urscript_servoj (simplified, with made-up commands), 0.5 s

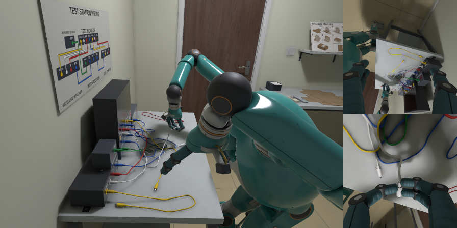R joints 147 75 -121 130 106 -76 122, 378 -244 80, -9 -23 -97, 64 -76 12, 4, tips 0 -12 129, 12 9 130, -12 9 131. L joints 144 123 -84 109 -48 102 44, 350 386 299, 12 -41 -90, 96 26 1, 126, tips 0 75 145, 12 -74 147, -12 -74 147. Torso joints 381. Base. Camera 418 820 613, -1 -92 -38, -100 0 4
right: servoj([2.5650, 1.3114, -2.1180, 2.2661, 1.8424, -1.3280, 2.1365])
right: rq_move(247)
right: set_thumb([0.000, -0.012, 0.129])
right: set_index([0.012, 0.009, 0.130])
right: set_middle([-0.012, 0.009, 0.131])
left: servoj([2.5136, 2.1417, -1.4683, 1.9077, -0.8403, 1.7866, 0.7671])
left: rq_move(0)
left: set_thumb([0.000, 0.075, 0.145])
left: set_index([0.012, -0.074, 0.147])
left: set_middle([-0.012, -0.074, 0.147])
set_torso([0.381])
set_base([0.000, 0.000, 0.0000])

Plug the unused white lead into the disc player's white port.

right: servoj([2.5080, 1.6652, -2.0824, 2.2569, 1.5789, -1.4037, 1.0661])
right: rq_move(255)
right: set_thumb([0.000, 0.000, 0.122])
right: set_index([0.012, 0.001, 0.126])
right: set_middle([-0.012, -0.004, 0.124])
left: servoj([2.5110, 2.1415, -1.4718, 1.9093, -0.8420, 1.7837, 0.7654])
set_base([0.000, 0.000, 0.0001])
